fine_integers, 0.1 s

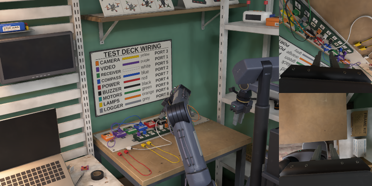R 288 -236 130, 21 0 -98, 0 -100 0, 27. L 601 14 133, 69 8 -72, -46 82 -34, 26. Base. Camera -767 988 821, 81 -49 -32, -53 -84 -5
28789,-23586,12974,-31225,-14,-3244,2700,60123,1354,13322,-7507,22666,-1918,2599,0,0,0

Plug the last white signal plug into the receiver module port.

28784,-23564,12981,-31230,-15,-3254,2700,59308,5597,14334,-13065,20172,-3459,2599,2,-3,-1
